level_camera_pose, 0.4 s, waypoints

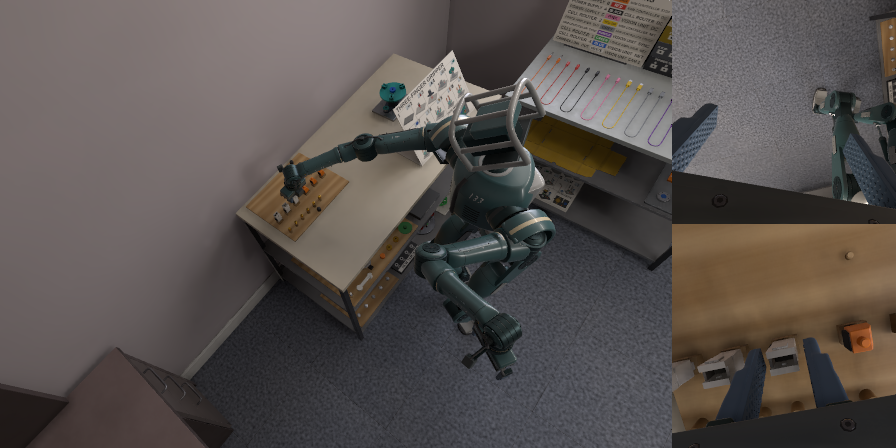R -411 1483 1029, -20 97 16, 63 0 77, 34. L 219 1170 266, 0 100 0, -34 0 94, 110. Base. Camera 1548, -13 85 50, 99 15 0
R397871507480597516563500577034 L555792317500600500466500594110 B500500500

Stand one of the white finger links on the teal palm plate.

R397871507480597516563500577014
